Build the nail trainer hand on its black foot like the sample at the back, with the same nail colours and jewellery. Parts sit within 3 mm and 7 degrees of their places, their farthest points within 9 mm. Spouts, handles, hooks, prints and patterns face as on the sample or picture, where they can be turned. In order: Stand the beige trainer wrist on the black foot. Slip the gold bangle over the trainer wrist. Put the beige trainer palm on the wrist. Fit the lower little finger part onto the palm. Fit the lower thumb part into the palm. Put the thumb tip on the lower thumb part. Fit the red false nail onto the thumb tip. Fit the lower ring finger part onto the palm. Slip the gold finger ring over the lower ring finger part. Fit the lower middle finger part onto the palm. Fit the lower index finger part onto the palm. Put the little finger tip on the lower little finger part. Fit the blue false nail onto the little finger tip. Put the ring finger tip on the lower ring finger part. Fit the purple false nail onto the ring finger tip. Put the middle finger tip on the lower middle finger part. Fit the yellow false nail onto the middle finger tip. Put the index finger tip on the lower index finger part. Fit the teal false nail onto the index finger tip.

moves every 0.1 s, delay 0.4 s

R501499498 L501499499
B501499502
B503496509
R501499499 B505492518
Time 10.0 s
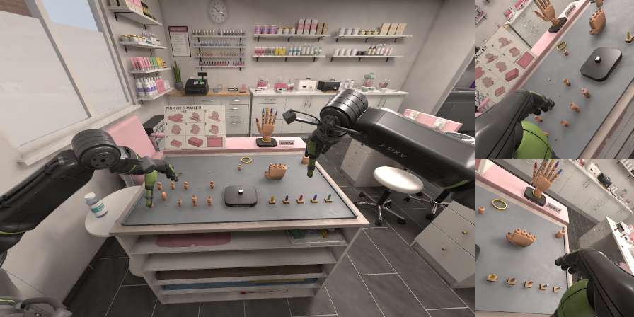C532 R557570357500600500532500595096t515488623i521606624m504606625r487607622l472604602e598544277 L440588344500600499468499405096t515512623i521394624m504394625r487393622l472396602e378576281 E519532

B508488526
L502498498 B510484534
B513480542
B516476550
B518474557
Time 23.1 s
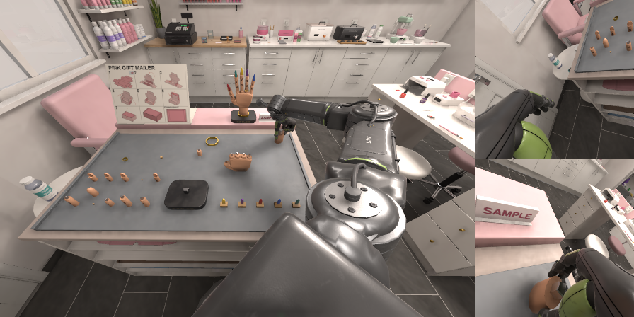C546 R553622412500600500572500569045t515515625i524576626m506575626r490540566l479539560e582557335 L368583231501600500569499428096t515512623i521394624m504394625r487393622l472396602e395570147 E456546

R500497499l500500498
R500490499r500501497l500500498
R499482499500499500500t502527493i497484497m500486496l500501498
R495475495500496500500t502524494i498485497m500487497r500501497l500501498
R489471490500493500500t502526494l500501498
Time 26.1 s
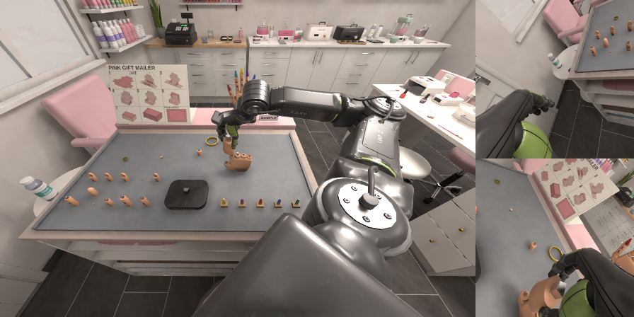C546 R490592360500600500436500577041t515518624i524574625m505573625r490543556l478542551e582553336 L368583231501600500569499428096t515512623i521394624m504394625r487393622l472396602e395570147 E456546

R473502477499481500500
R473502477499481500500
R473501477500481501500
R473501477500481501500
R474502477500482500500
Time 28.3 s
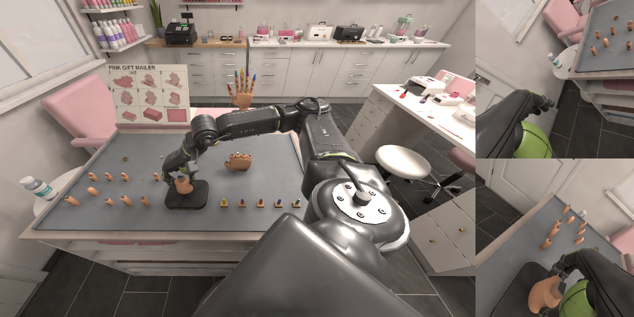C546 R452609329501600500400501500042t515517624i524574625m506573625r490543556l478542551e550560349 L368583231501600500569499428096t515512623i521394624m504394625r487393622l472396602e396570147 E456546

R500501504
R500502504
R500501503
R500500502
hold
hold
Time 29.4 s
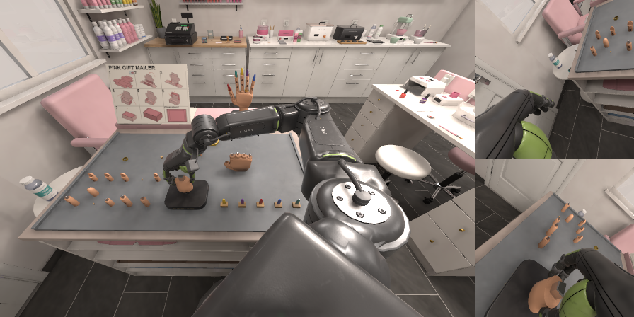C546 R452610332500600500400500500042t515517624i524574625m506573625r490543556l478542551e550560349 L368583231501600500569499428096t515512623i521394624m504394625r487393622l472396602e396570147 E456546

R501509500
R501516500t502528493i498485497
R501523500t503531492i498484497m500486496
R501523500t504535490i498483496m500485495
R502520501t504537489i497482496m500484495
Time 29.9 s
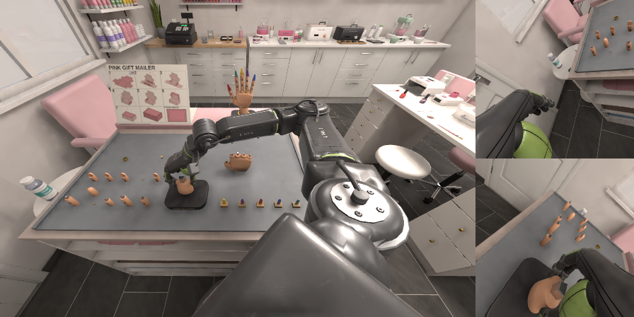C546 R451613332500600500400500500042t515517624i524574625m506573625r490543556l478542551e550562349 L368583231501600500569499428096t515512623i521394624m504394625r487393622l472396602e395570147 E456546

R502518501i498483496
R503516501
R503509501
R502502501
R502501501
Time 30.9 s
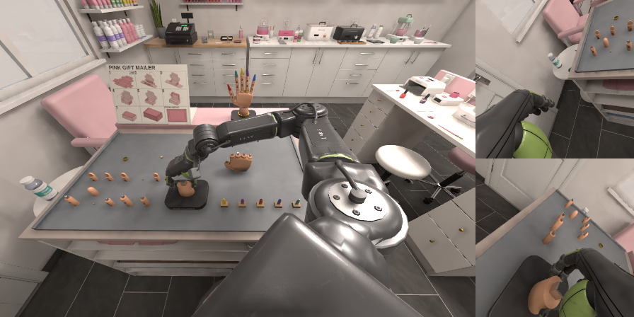C546 R451617332500600500400500500041t515516624i525573625m507571624r490543556l478542551e550563349 L368583231501600500569499428096t515512623i521394624m504394625r487393622l472396602e396570147 E456546

R502500501t500497500i500503500m500503500
Rt500495500i500505500m500505500
R501498500t500486499i500517500m500518500r500498504l500499504
R501490499t500477499i499529499m500528500r500499504l500499503
R501480500t501481500i499524500m500525501r500498507l501498506
R502470502500501500500i498512499r500500504l500500503
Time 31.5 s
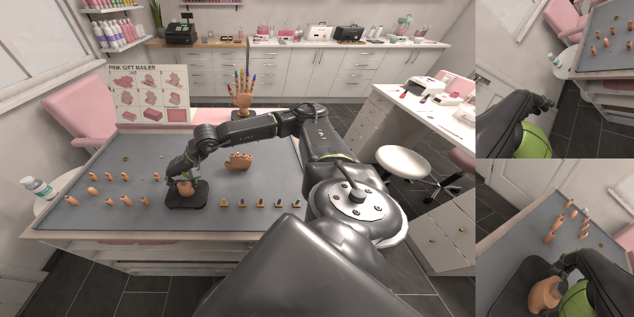C546 R452617332500600500400500500046t515513624i525576625m506574624r490543556l478542551e550563349 L368583231501600500569499428096t515512623i521394624m504394625r487393622l472396602e396570147 E456546

R503466508500503500500t500496500i499502500m500505500r500500504l500501503
R505480524500508500500r500500502l500500502
R508498540500513500500r500500502
R510508549500515500500e513499497
R511511552500516500500r500500501l501500501e509498498
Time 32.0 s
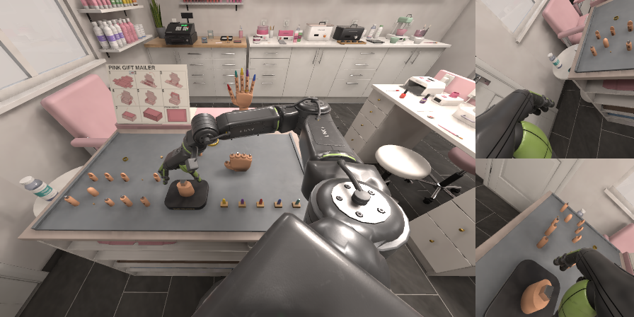C546 R452607333500600500400500501096t515490624i524603625m507604626r490541562l478540556e550560349 L368583231501600500569499428096t515512623i521394624m504394625r487393622l472396602e396570147 E456546

R511512552501517500500r500499501l501500501
R511512551501517500500
R511511552501517500500r500499501l500499501
R510512552500517500500
R509512551500517500500
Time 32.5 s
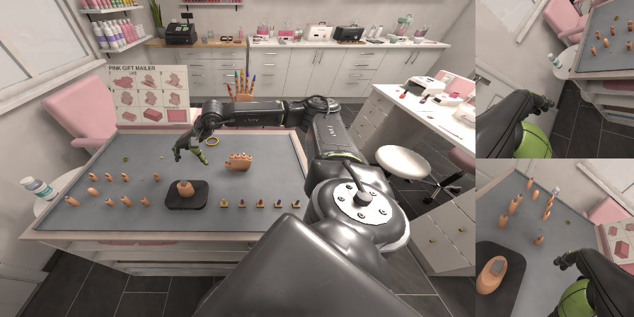C546 R456608356501600500404501527096t515489623i524604625m507604625r490541565l478540559e555558348 L368583231501600499569499428096t515512623i521394624m504394625r487393622l472396602e396570147 E456546

R510512552501517500500
R510511550501516500500l501500500
R510511549501516501500
R508510543501514501500
R507508534501512500500
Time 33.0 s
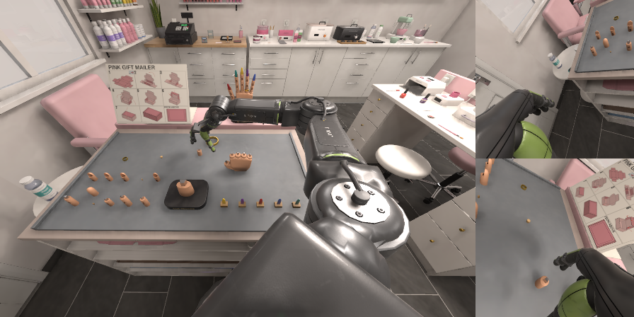C546 R461615385501600499417501556096t515489623i524604625m507604625r490540566l478539560e554560348 L368583231501600500569499428096t515512623i521394624m504394625r487393622l472396602e395570147 E456546

R504508521501507500500
R502509508501503500500
R501506501
hold
hold
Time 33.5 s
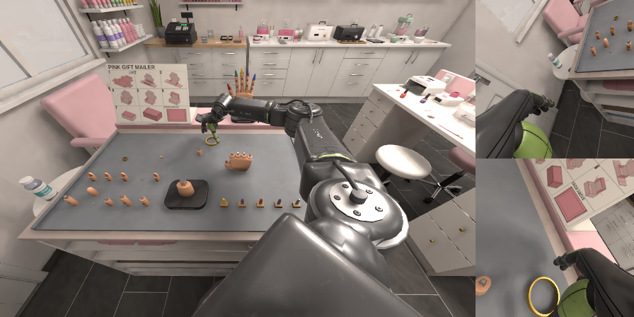C546 R466621409500600499435501576096t515489623i524604625m507604625r490540566l479539560e546563349 L368583231501600500569499428096t515512623i521394624m504394625r487393622l472396602e395570147 E456546

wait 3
R499499499
hold
hold
R501498500
hold
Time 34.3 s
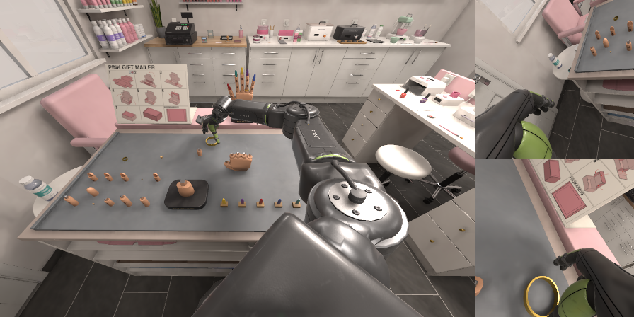C546 R466623410500600500436500577096t515489623i524604625m507604625r490540566l479539560e545564349 L368583231501600500569499428096t515512623i521394624m504394625r487393622l472396602e395570147 E456546

R502502499t500514501i500487501m500488500
R502509498
R502512498i500489500m500488500
R502511499i500491499m500488500
R501508499t500503499i500490500m500488500
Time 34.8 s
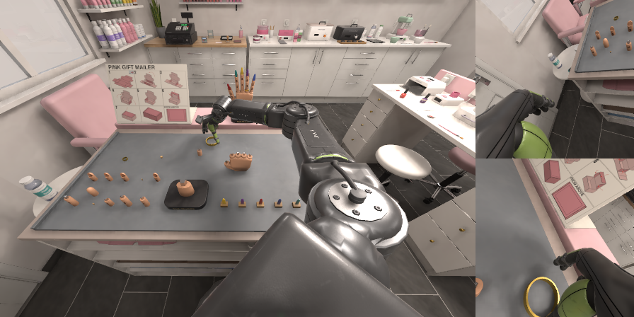C546 R466623410500600500436500577096t515489623i524604625m507604625r490540566l479539560e544564349 L368583231501600500569499428096t515512623i521394624m504394625r487393622l472396602e395570147 E456546

Rt500501498i500490500m500490500
R501500499t500508499i500495500m500495500
Rt500499500i500500499m500499500
Rt501512500i499495499m500494499r500500498l500500499
Rt502525498i499487499m499487497r500500497l500500497
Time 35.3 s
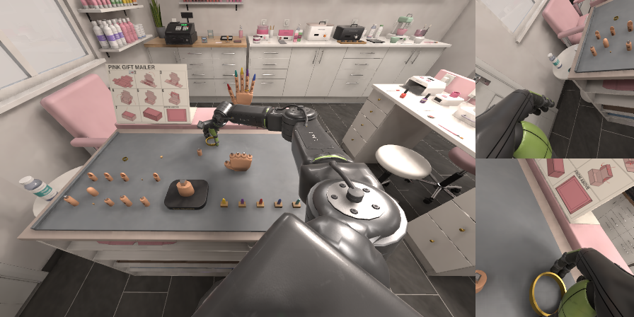C546 R466629410500600500436500577064t515505625i524584626m506584625r490540566l479539560e544566349 L368583231501600500569499428096t515512623i521394624m504394625r487393622l472396602e395570147 E456546

Rt503536495i499482498m499483496l501500497
Rr500500497
Rt502536493i498479497m500481496r500500497l501501497
R501495499
R501488499r500500497l500500498
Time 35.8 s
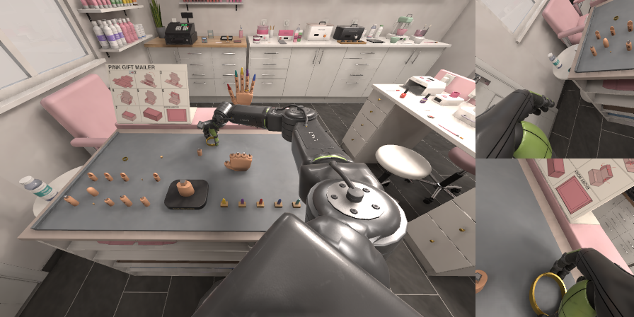C546 R466629410500600500436500577059t515507625i524582625m506582625r490540564l479539558e544567349 L368583231501600500569499428096t515512623i521394624m504394625r487393622l472396602e395570147 E456546

R499478495500498500500t502537493m500482495r500501497l500500498
R498472487500496500500
R496473475500492500500
R493480461500488500500r500501498l500501498
R492486452500485500500
R492487449500484500500e513493498
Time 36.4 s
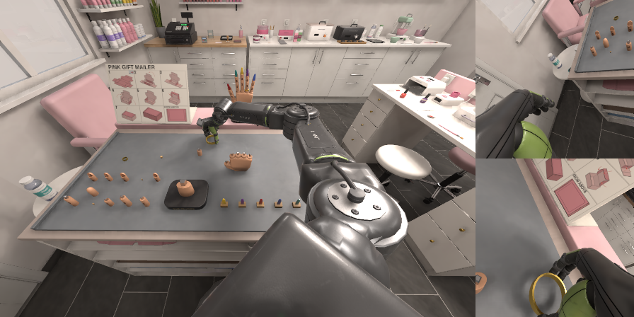C546 R466624409500600500435500576058t515507625i524580625m506580625r490540560l479539554e546565349 L368583231501600499569499428096t515512623i521394624m504394625r487393622l472396602e395570147 E456546

R491487449499484500500r500501499l500501499e511492498
R491488449499484500500
R491489449499484500500
R492488450499484500500
R492488450499484500500
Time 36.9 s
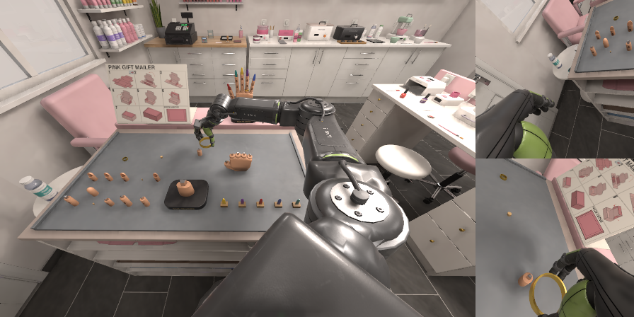C546 R462614388501600501420500559058t514507625i524580625m506580625r490541557l478541551e554561348 L368583231501600500569499428096t515512623i521394624m504394625r487393622l472396602e395570147 E456546

R492488449500484500500
R491488450500484501500
R491488451499484500500
R493489455499486500500
R494490462500488500500
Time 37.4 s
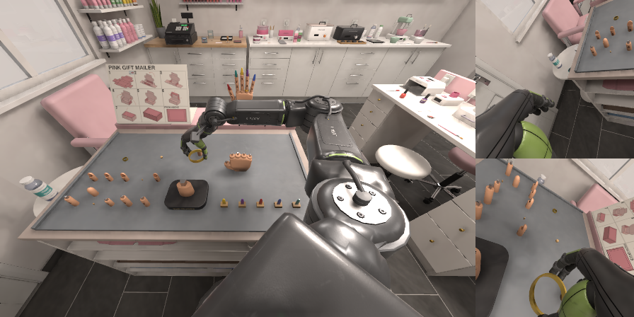C546 R457608360501600500405501532058t514507625i524580625m506580625r490542556l478541551e556559347 L368583231501600500569499428096t515512623i521394624m504394625r487393622l472396602e395570147 E456546

R496495472499491500500
R498502485499495500500e494499501
R500504494e500499501
R501502498
hold
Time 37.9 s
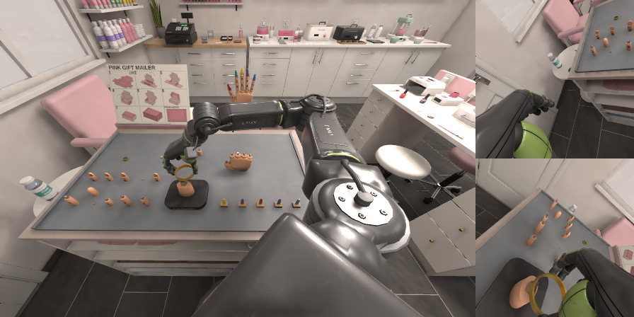C546 R453603335500600501400500505058t514507625i524580625m506580625r490542556l478541551e552558349 L368583231501600500569499428096t515512623i521394624m504394625r487393622l472396602e396570147 E456546

hold
hold
hold
hold
R502500500
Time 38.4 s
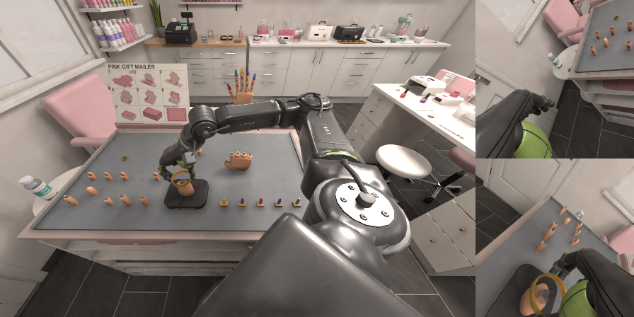C546 R452603331501600500400501500058t514507625i524580625m506580625r490542556l478541551e550557349 L368582231501600500569499428096t515512623i521394624m504394625r487393622l472396602e395569147 E456546

hold
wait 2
R500506501500500501500
R499514501
R500520501
R500524500
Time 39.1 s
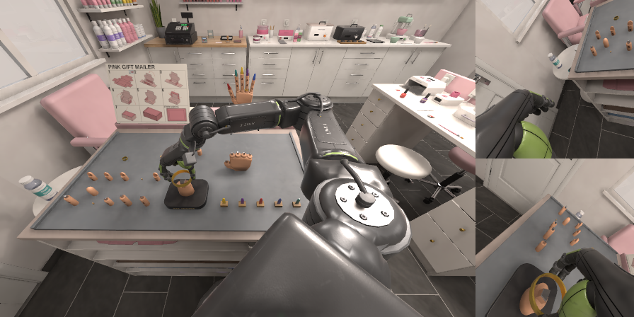C546 R452603331501600500400501501058t514507625i524580625m506580625r490542556l478541551e550557349 L368582231501600500569499428096t515512623i521394624m504394625r487393622l472396602e395569147 E456546

R501525499
R501523499
R501518500
R501513500
R501509500
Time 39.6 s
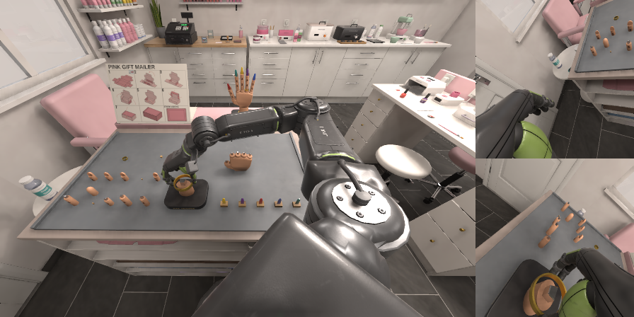C546 R451612331500600500400500501058t514507625i524580625m506580625r490542556l478541551e550561349 L368582231501600500569499428096t515512623i521394624m504394625r487393622l472396602e395569147 E456546

R501507500
hold
R501500500
hold
hold
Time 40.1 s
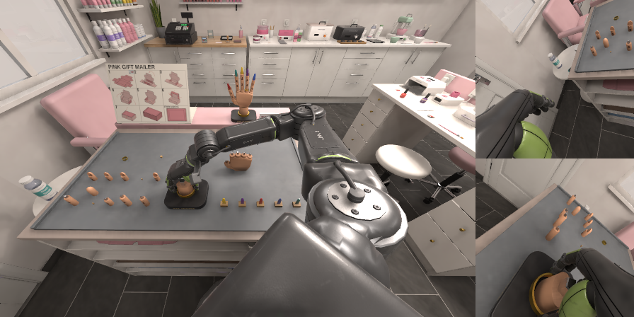C546 R451622331500600500400500501058t514507625i524580625m506580625r490542556l478541551e550565348 L368582231501600500569499428096t515512623i521394624m504394625r487393622l472396602e395569147 E456546

Rt501519498i498490499m501491498
Rt500499500i500499500m500499500
R501498500t500498500i500502500m500502500
Rt500497500i500505500m500504500
R501497499t500492500i500514500m500513500r500499502l500499501
R501496499m500512500l501497503
R501492500t501497500i500507500m500508500r500499506l501498505
R501486500t501502500
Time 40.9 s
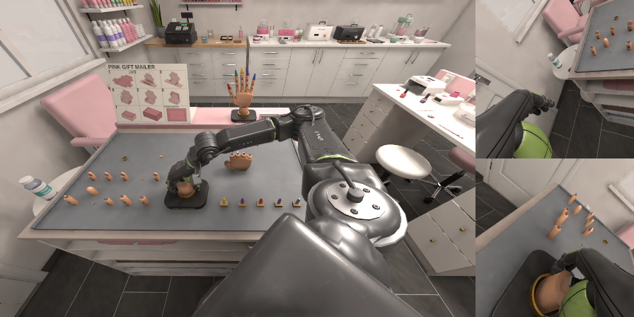C546 R451623332500600500400500501062t514504624i524581625m506581625r490542556l478541551e549565348 L368582231501600500569499428096t515512623i521394624m504394625r487393622l472396602e395569147 E456546

R501475499
R501465499t500502500r500500502l500501503
R501460500r500500502l500500504e500483501
R501460500l500500502e499482501
R501466500r500500502l500500501e499485501
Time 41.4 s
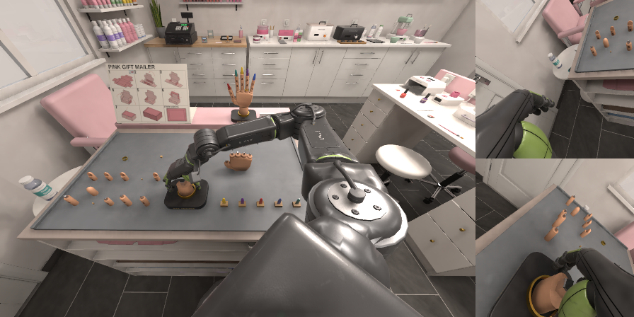C546 R451620332500600500400500501080t515498625i524594626m506593625r490541561l479539555e550564349 L368582231501600500569499428096t515512623i521394624m504394625r487393622l472396602e395569147 E456546

R502476500l500500501e500490501
Rr500500502
R501500500
hold
hold
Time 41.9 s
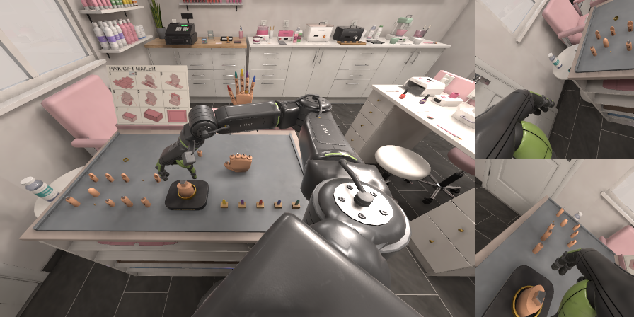C546 R451602331500600500400500501078t515500625i524593626m506593625r490541564l478539559e550558349 L368584231501600500569499428096t515512623i521394624m504394625r487393622l472396602e396571147 E456546

R501500500
hold
hold
B501504494
B502510483
